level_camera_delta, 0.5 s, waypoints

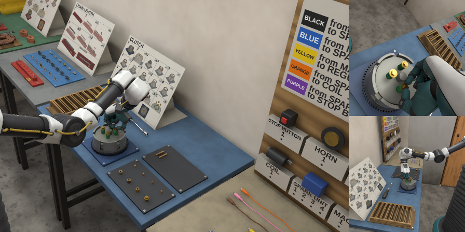R -168 900 1194, 7 100 -3, -88 7 46, 3, tips 18 34 106, 18 59 108, 6 44 73, -10 41 65, -21 39 59. Base. Camera 1852, 4 57 82, 100 -7 0

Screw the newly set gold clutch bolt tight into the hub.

R501500499500548500498t501512495i502489493m500500494r500500496l501500496 B500500500
